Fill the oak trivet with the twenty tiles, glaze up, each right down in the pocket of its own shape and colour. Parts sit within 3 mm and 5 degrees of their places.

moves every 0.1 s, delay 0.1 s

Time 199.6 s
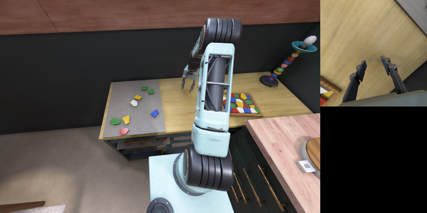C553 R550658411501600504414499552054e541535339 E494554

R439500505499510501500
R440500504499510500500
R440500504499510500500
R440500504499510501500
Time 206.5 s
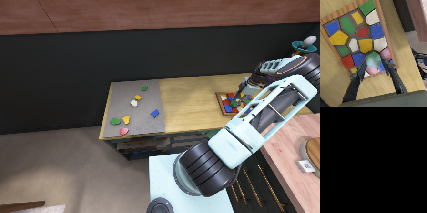C553 R638661379500600500487500401052e597549313 E494554

R501503500
R500502500
hold
hold
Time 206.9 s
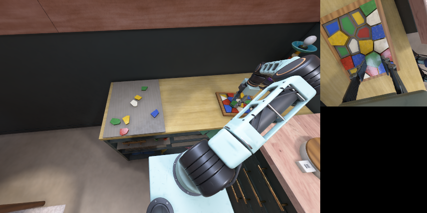C553 R639662379500600500488500401052e598550313 E494554

hold
R499503500
R499507501
R499509501
R500507500
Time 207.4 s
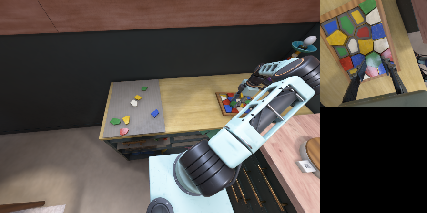C553 R639664379500600500488500401052e598551314 E494554

R500504500
R500502500
R500501500
hold
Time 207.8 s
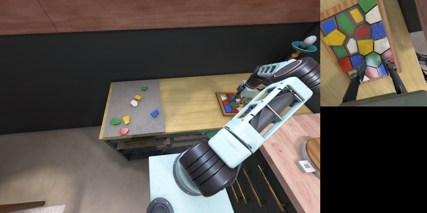C553 R639666379500600500488500401052e598552314 E494554

hold
R500501500500500500510
R500501500500500500509
hold
R500500500
hold
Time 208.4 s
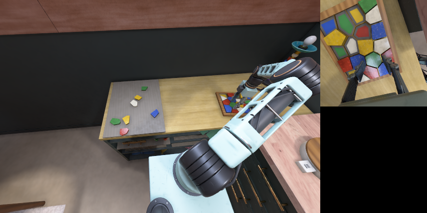C553 R639666379500600500488500401062e598552314 E494554

hold
R500494500
R499489500
R492485502
R483486504
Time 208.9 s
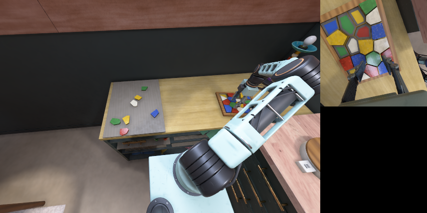C553 R638663379501600500488500401062e598550314 E494554

R471489508499499500500
R459492511
R449495514500499500500
R443497515
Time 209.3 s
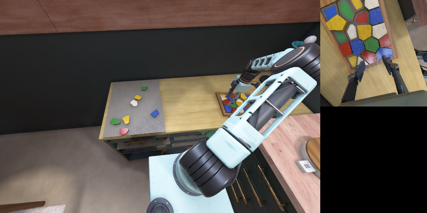C553 R624658383501600500489500401062e592543315 E494554

R440499515
R439500516500499501500
R440500516
R441500516500499500500
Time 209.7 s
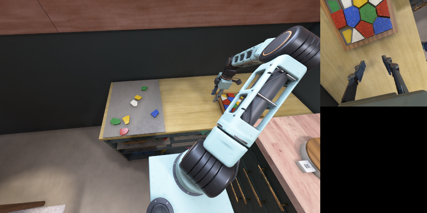C553 R598658390501600500490500401062e582536320 E494554

R441500515499499500500
R441500516
R441500516500499501500
R440500516
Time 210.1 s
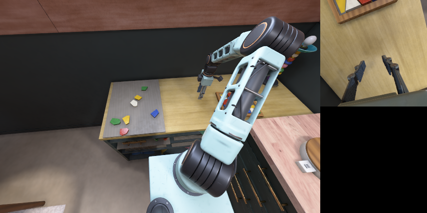C553 R572658397501600500491500400061e569533327 E494554

R441500515500499500500e475503514
R440500516500499500500
R440500516
R441499516500499500500
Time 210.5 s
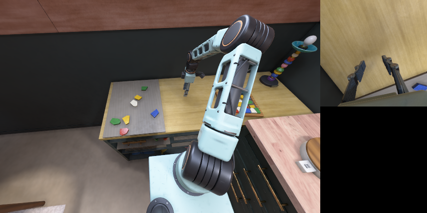C553 R545658404501600500492500400062e557534334 E494554

R442500515
R441500516501499501500
R440500516501499501500
R439500516
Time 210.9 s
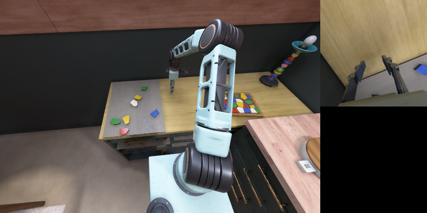C553 R520657411501600500493500400062e544538340 E494554

R441500515500499500500
R441500515
R441500516
R442501516501499501500
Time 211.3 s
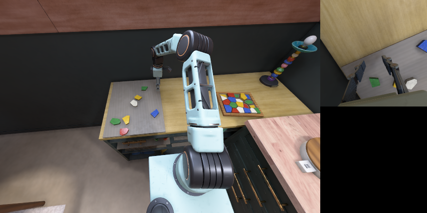C553 R494657418501600500495500400062e528547346 E494554

R446502514
R454503512501499500500
R465505510
R476508507
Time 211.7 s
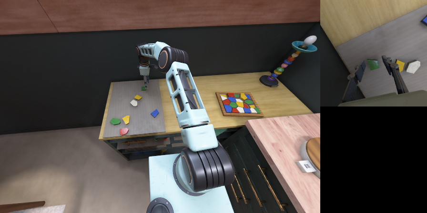C553 R472658424501600500496500400062e512560349 E494554

R486509505
R493510503
R497509501
R499507500
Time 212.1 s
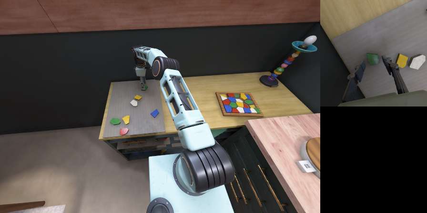C553 R466662425501600500496501400062e505569350 E494554

R500504500
hold
hold
hold
R500505500499500500491
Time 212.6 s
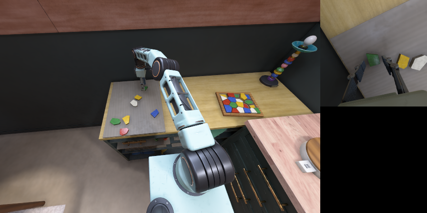C553 R466664426501600501496501400062e505570350 E494554

R500510500
R499511500500499500500
R500508501
R500504500
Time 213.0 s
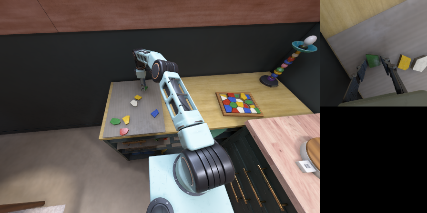C553 R466667425501600500497500400052e504573350 E494554

R500502500
hold
hold
R500500500500500500480
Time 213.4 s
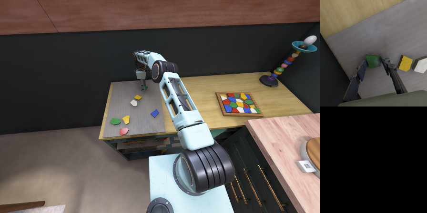C553 R466668426501600500497500400053e504574350 E494554

hold
hold
hold
hold
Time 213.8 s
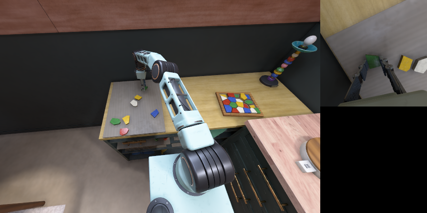C553 R466668426501600500497500400040e504574350 E494554

hold
R500500500500500501490
hold
hold
hold
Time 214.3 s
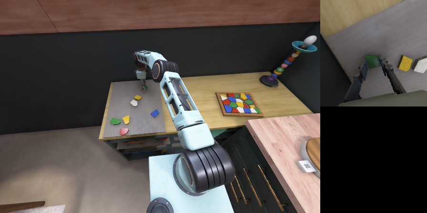C553 R466668426500600500497500400040e505573350 E494554

hold
R500492500
R501483500
R508477499
R517478497
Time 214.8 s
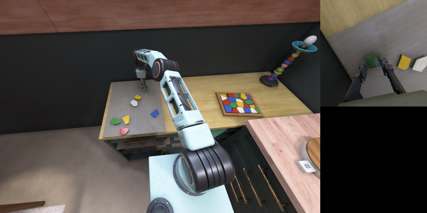C553 R466665426500600501497501400040e505571350 E494554

R531481496
R543487493
R554493492
R560496491
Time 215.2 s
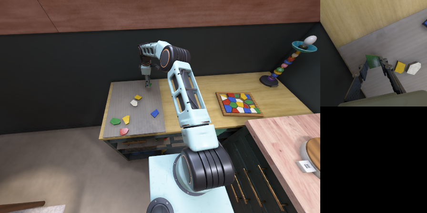C553 R478657424500600501497501400040e516557349 E494554

R562498490e541477493
R562499490e540481492
R563500490e538484491
R563500490e536487491
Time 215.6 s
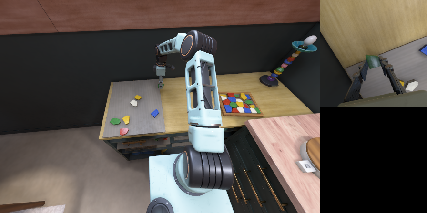C553 R505656420500600500497500400040e533546346 E494554

R562500490e534490490
R562499491e533492489
R562500491e532494489
R562500491e531496489
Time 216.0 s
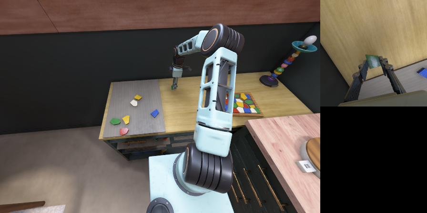C553 R532656415500600500497500400040e549541341 E494554

R555500491e527498490
R547500492e522500491
R536500494e516501494
R525500496500500499500e511501496
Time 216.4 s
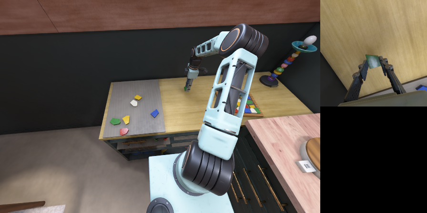C553 R556656411500600500497500400040e561540336 E494554

R514500498
R507500499
R503499500
hold
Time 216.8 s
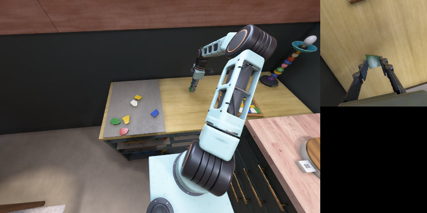C553 R564656410500600500497500400040e564540335 E494554

R500500500
hold
B500499500
B500496500
B500490500
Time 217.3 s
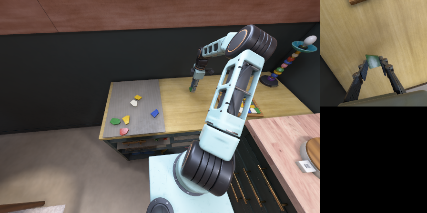C553 R564656410501600500497500400040e564540335 E494554

B500484500
B500477500
B500472500
B500468500
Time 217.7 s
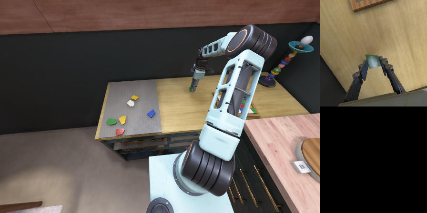C553 R564656410501600500497500400040e563540335 E494554

B500467500
B500466499
B501467499
B501470500
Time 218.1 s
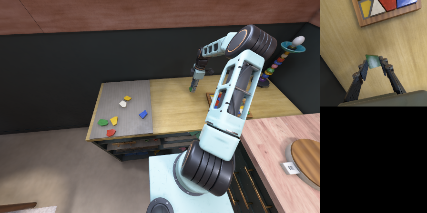C553 R564656410501600500497500400040e562540335 E494554

B500474500
B500480500
B500485500
B500492500
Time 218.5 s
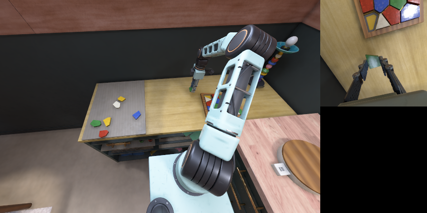C553 R564656410500600500497500400040e563540335 E494554

hold
hold
hold
hold
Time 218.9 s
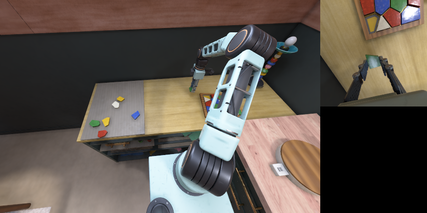C553 R564656410501600500497500400040e565540335 E494554

hold
R508500499
R518500497
R532501495
R544501493
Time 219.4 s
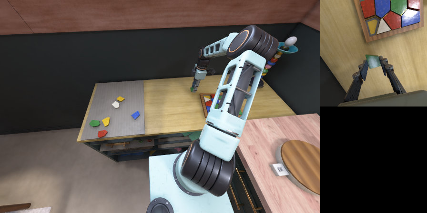C553 R568656410501600500497500400040e566540334 E494554

R554501492
R561501491
R563501490
R562501490
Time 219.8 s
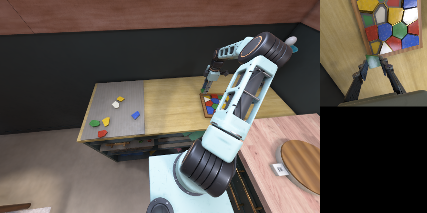C553 R590657406500600499497499400040e576544331 E494554

R557502491500499499500
R550503492
R536504494
R525504496
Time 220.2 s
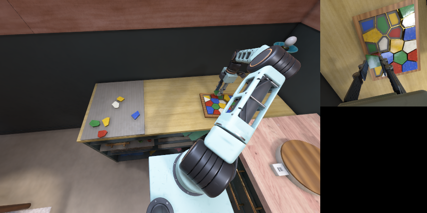C553 R615658402500600499498499400040e586551327 E494554

R515505498
R508506499500500500500
R503505500
R500504500
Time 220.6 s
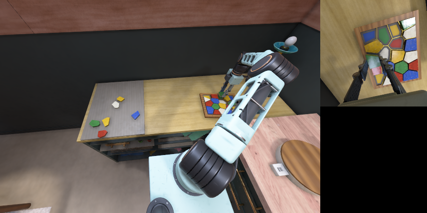C553 R623660401500600499498499400040e589556327 E494554

hold
hold
R500500500
hold
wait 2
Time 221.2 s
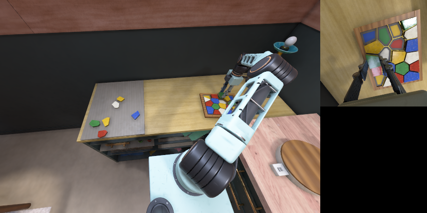C553 R623661401500600499498499400040e589557327 E494554

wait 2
R500505500
R499511500
R499513501
R500510501
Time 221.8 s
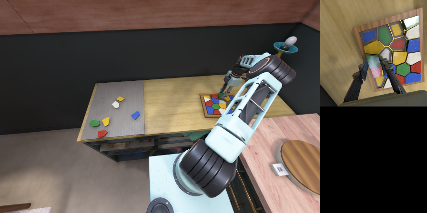C553 R623664401500600499498499400040e589558328 E494554

R500507500
R500504500
R500502500
hold
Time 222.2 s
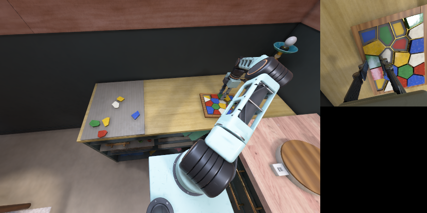C553 R623667401500600499498499400040e589560328 E494554

hold
hold
R500500500500500500510
R500500500500500500506
hold
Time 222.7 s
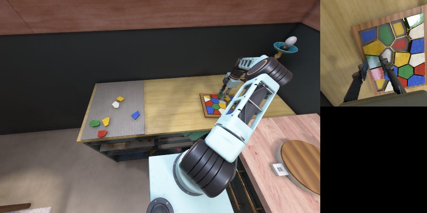C553 R623667401500600499498499400046e589560328 E494554

hold
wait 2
R500493500
R499486499
R492483497500499500500
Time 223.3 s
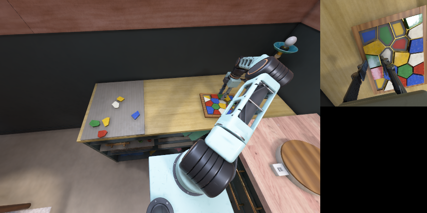C553 R623665401500600499498499400046e589559328 E494554

R483484495500498501500
R471487493500497500500
R459490489500497500500
R447494486500496500500
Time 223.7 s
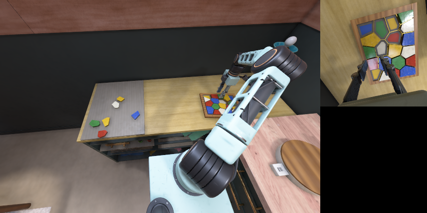C553 R613659398500600500501500400046e587550325 E494554

R442496485500495500500
R440499484499494501500e482473494
R439500484499494501500e481477496
R440500484499494500500e478479498
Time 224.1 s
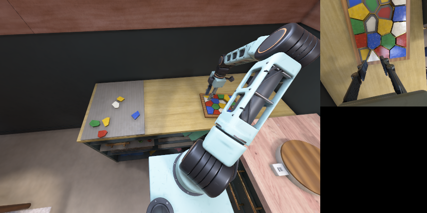C553 R588658392500600500509500400046e579535322 E494554

R439500484500494500500
R439500484500495501500
R439500484499495501500
R439500484499494501500
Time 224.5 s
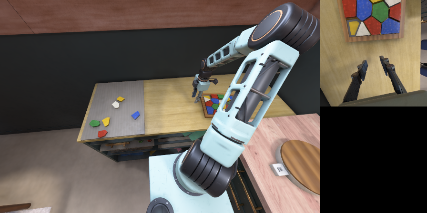C553 R561658385501600501517501401046e568526322 E494554

R439500484500494500500
R439500484500494500500
R439500484499495501500
R440500484499495501500
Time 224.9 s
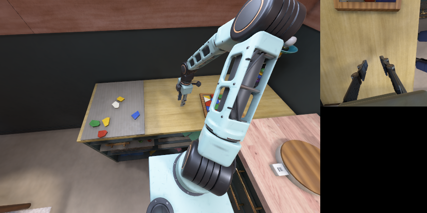C553 R535658378501600501526501403046e555521323 E494554

R440500484500494500500
R440500484500494500500
R439500484500495501500
R440500484500495501500
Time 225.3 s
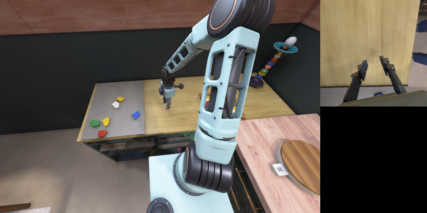C553 R508658371501600501534500406046e540519325 E494554

R439500484500494500500
R439500484499494500500
R439500484499494501500
R439500484500495501500
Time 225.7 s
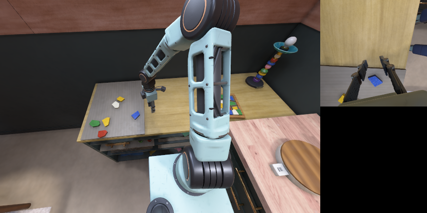C553 R482658364501600500542500409046e526520326 E494554

R440500484500495500500
R440500485500494500500
R439500484500494501500
R439500484500494501500
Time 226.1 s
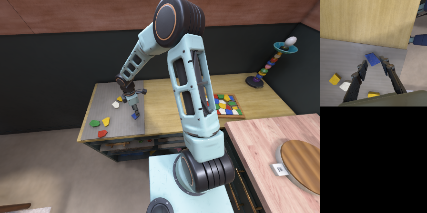C553 R455658357501600500549500413046e510524327 E494554

R440500484500495501500
R439500484500495501500
R440500484501494500500
R445500485501495500500
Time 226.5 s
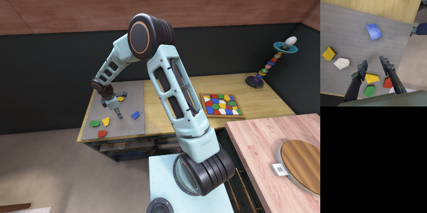C553 R429658350501600500556500417046e495531327 E494554

R453501488500496501500
R465503492500497501500
R476504494500497501500
R485505496
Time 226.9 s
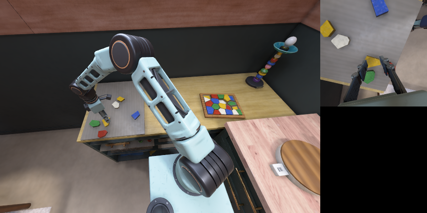C553 R410659345501600501561500421046e481539325 E494554

R493506499
R498505500
R500504500
R500503500
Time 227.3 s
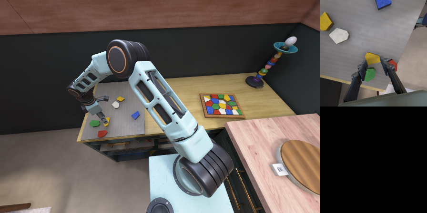C553 R407661345501600501562500421046e478543325 E494554

hold
hold
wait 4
R499503500500500500525
R499508499
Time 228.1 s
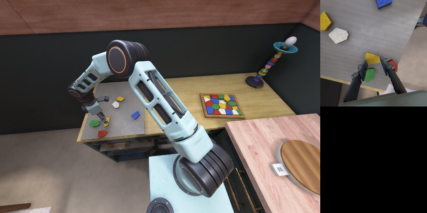C553 R407661345500600501562500421046e478543325 E494554

R499512499
R500512500
R500511500
R500508500
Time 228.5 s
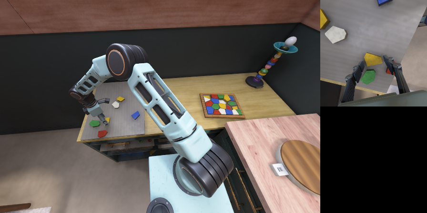C553 R407666345501600501562500421071e477545325 E494554

R500504500
hold
hold
R500500501500500500479
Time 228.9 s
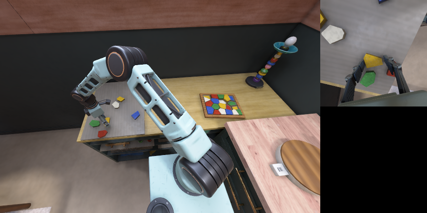C553 R407668344500600501562500421071e476547326 E494554

hold
R500500500
hold
hold
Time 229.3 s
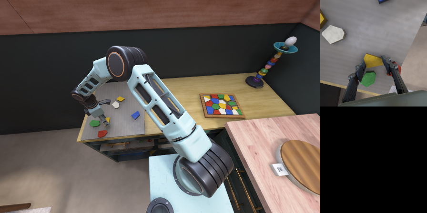C553 R407668345500600501562500421059e476547326 E494554

hold
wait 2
R500493500
R502486500
R508483502500503500500
